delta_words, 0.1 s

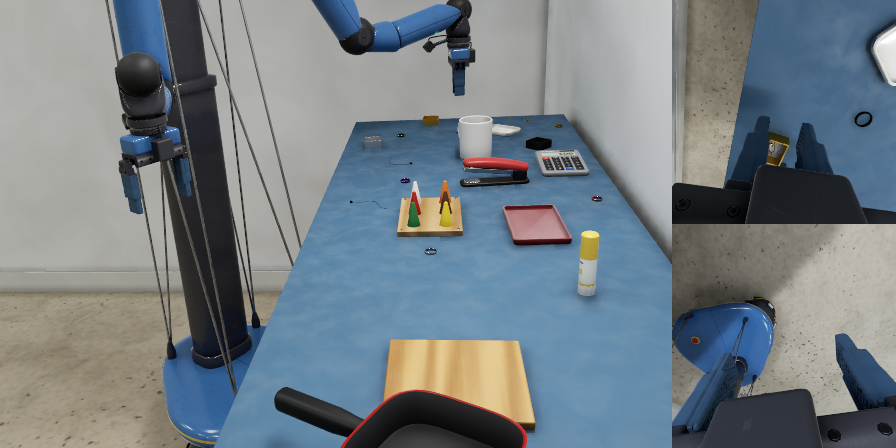R -349 402 1189, 0 100 0, -67 0 -74, 94. L 328 413 2011, 0 100 0, -3 0 -100, 28. Base. Camera 1370, -3 37 93, 100 7 0

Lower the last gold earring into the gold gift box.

R right 1 near 1 tipaway 0 L right 1 B500543464
